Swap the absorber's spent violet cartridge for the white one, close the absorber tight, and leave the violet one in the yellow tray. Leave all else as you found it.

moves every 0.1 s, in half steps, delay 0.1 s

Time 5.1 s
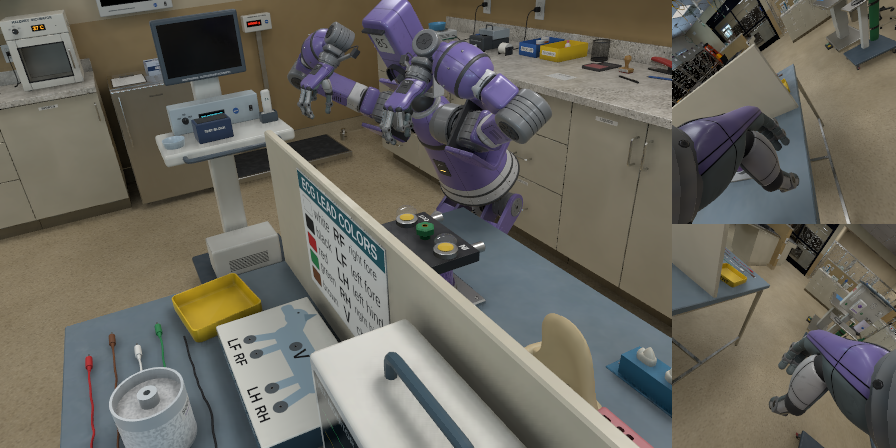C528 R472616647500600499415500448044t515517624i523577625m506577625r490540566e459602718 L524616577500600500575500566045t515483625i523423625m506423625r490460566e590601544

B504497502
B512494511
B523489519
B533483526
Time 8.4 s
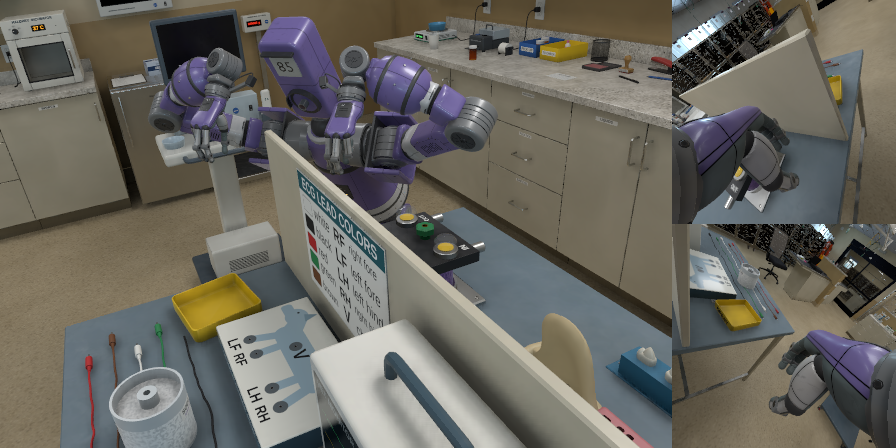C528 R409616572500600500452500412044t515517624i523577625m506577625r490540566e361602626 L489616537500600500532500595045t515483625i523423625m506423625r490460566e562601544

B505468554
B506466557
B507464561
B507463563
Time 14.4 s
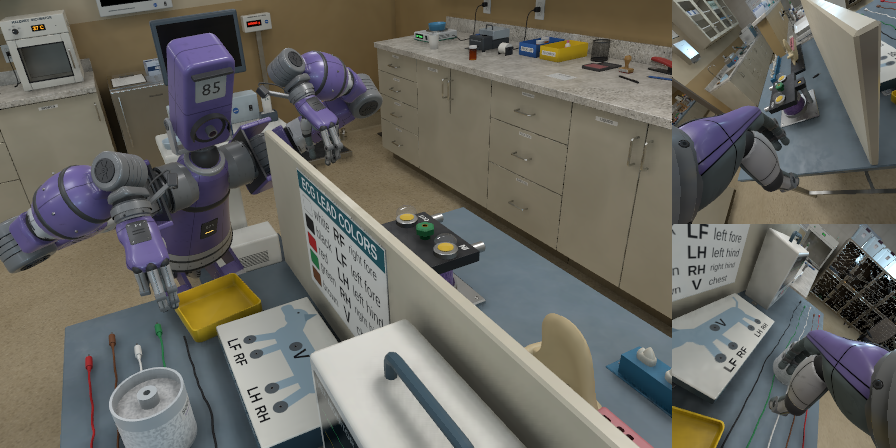C528 R411632436500600501539501408044t515517624i523577625m506577625r490540566e336618473 L477616551500600500429500570045t515483625i523423625m506423625r490460566e504601619

R505528399499510498500
R504528400499510498500
R503526406497510499500
R504524412497510499500
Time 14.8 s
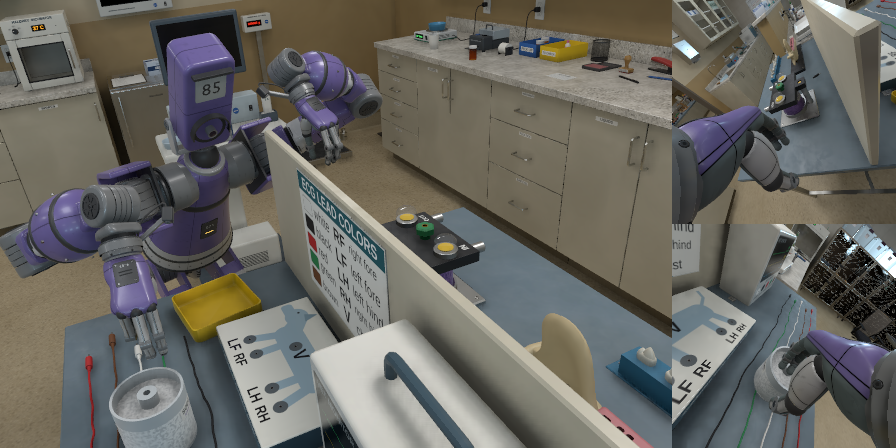C528 R411637417500600501533501406044t515517624i523577625m506577625r490540566e341619472 L477616551500600500429500570045t515483625i523423625m506423625r490460566e504601619

R504518429497508499500
R505512448497506499500
R504506471
hold
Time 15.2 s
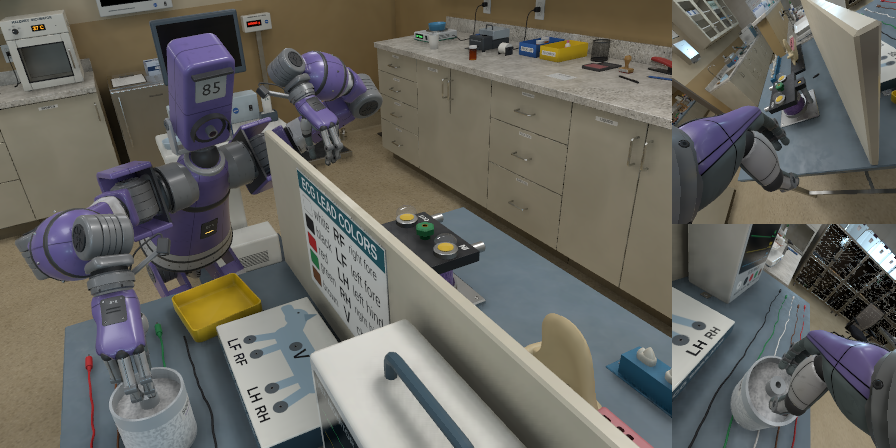C528 R411642400500600500527500404044t515517624i523577625m506577625r490540566e351620470 L477616551500600500429500570045t515483625i523423625m506423625r490460566e504601619

hold
hold
hold
hold
hold
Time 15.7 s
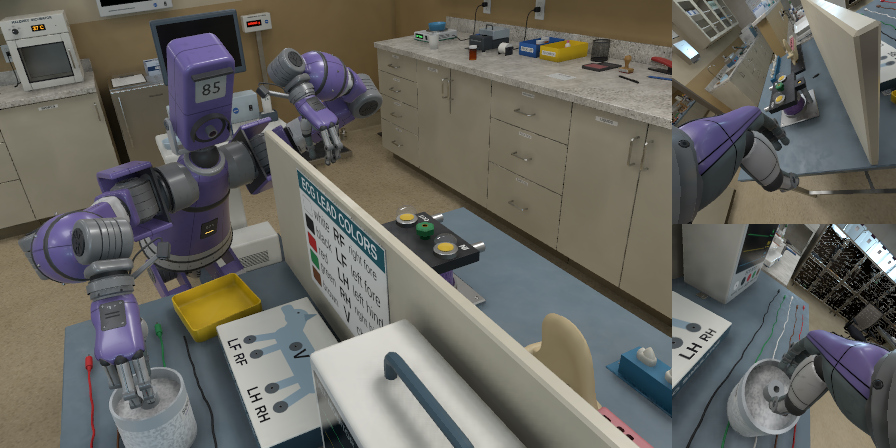C528 R411642400500600500527500404044t515517624i523577625m506577625r490540566e351620470 L477616551500600500429500570045t515483625i523423625m506423625r490460566e504601619

R503500501
hold
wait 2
R495500503
R492498506
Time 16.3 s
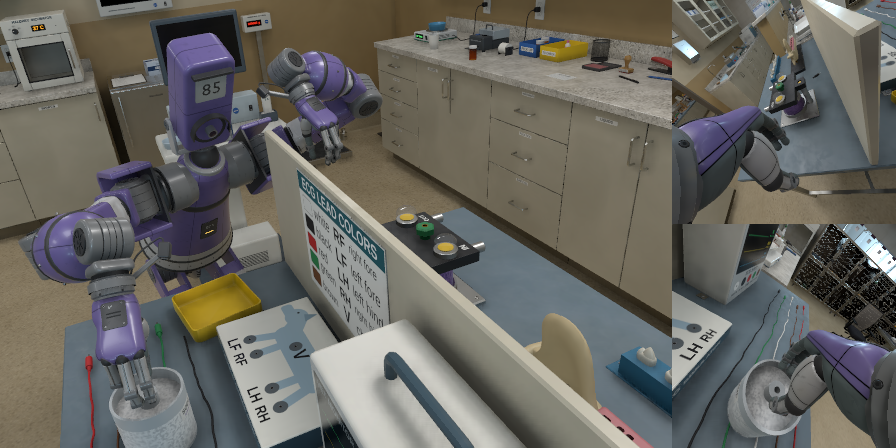C528 R412642400500600500527500404044t515517624i523577625m506577625r490540566e351620470 L477616551500600500429500570045t515483625i523423625m506423625r490460566e504601619

hold
R498500501
hold
hold
hold
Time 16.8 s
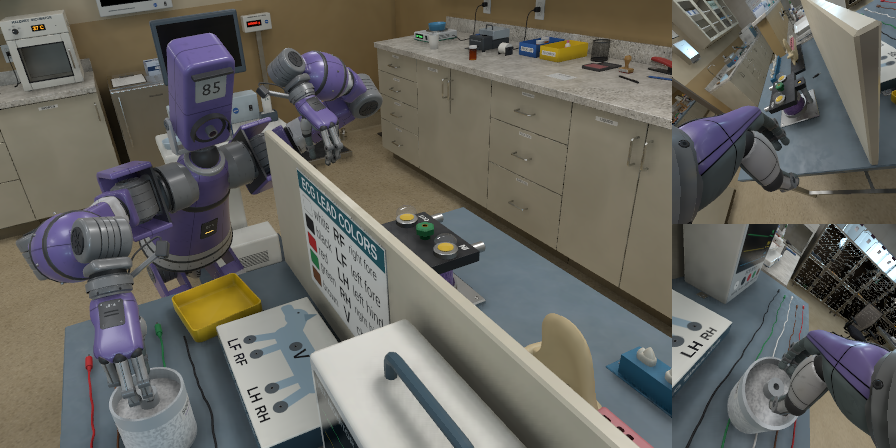C528 R411642401500600500527500404044t515517624i523577625m506577625r490540566e350620470 L477616551500600500429500570045t515483625i523423625m506423625r490460566e504601619

hold
hold
hold
R498500501
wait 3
R500514500t500505500i500495500m500496500
R500528500
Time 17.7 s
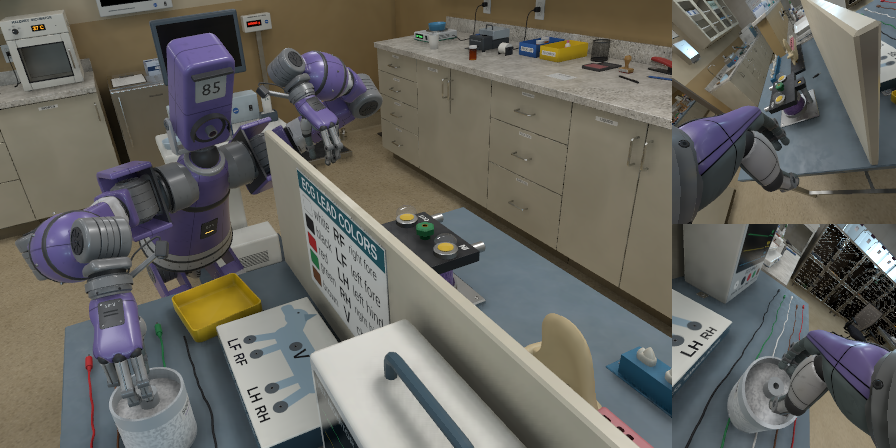C528 R411642401500600500527500404044t515517624i523576625m506577625r490540566e349620470 L477616551500600500429500570045t515483625i523423625m506423625r490460566e504601619

R500532500t500505500m500496500
R500526500t500504500i500496500m500496500
R500516500t500504500i500496500m500496500
Rt500504500i500496500m500496500
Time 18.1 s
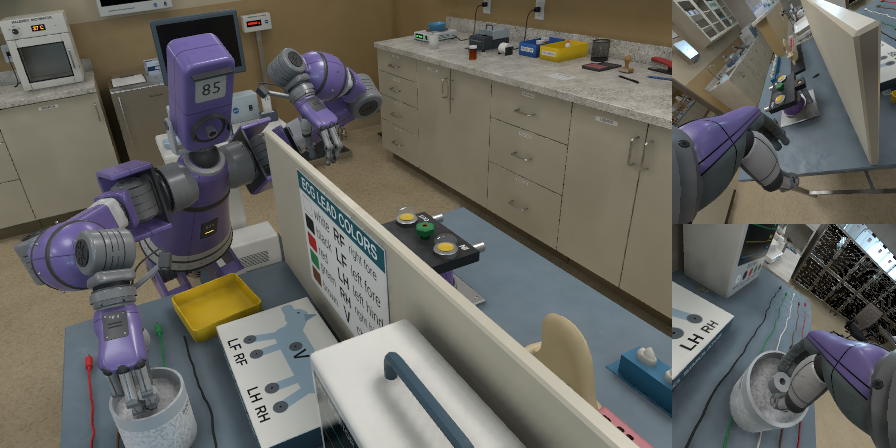C528 R411648401500600500527500404032t515523624i523570625m506571625r490540566e348623470 L477616551500600500429500570045t515483625i523423625m506423625r490460566e504601619

Rt500504500i500496500m500496500
Rt500504500i500496500m500496500
Rt500499500i500496500m500496500
Rt500499500i500501500m500496500
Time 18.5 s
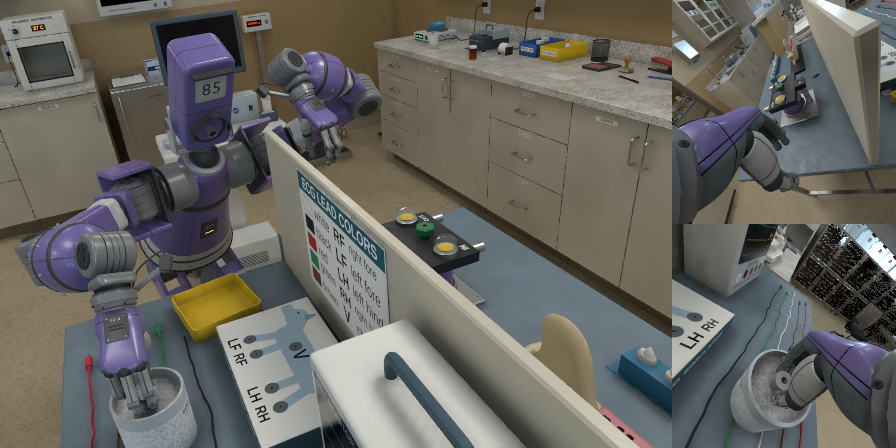C528 R410648401500600500527500404025t515526625i524566626m506566625r490540566e348623470 L477616551500600500429500570045t515483625i523423625m506423625r490460566e504601619

Rt500507498i500498499m500499499
Rt501517496i499493498m500495498r500500498
Rt502519495i499491498m500493497r500500497
Rr500500497
Rm500492497r500500497
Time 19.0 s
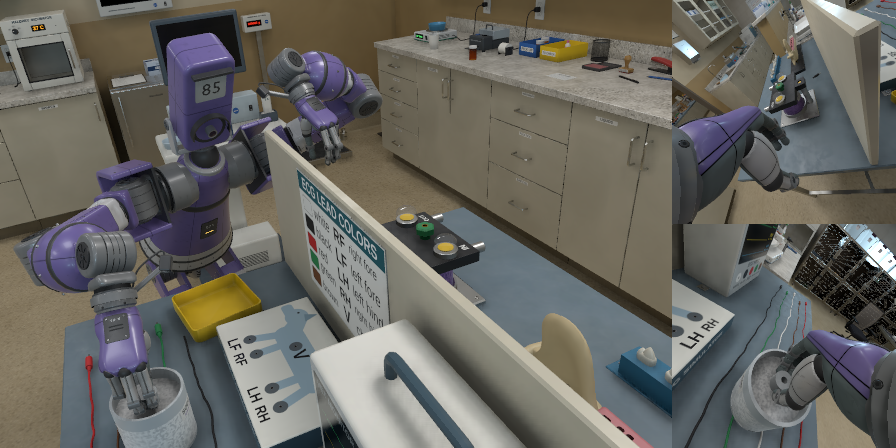C528 R410648401500600500527500404022t515528624i524565625m506565625r490540563e348623470 L477616551500600500429500570045t515483625i523423625m506423625r490460566e504601619

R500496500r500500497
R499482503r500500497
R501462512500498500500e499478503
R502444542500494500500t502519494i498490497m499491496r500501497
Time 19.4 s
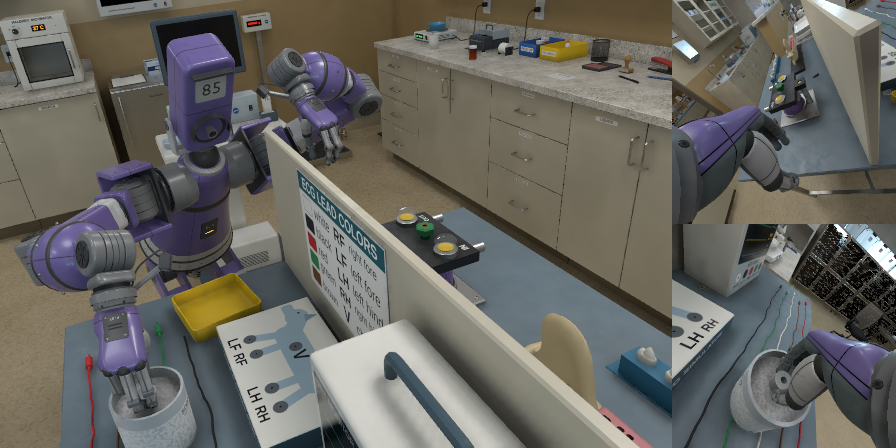C528 R410645402500600500528500404022t515528624i524565625m506565625r490540560e348621470 L477616551500600500429500570045t515483625i523423625m506423625r490460566e504600620

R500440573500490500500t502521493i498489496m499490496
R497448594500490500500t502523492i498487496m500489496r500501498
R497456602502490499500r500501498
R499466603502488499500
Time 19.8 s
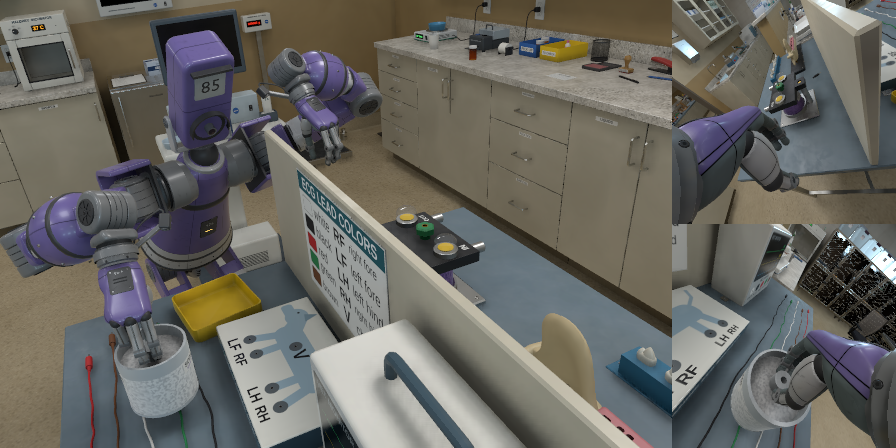C528 R410635420500600499534499406019t514530624i524566625m506562624r490542557e339618472 L477616551500600500429500570045t515483625i523423625m506423625r490460566e504600620

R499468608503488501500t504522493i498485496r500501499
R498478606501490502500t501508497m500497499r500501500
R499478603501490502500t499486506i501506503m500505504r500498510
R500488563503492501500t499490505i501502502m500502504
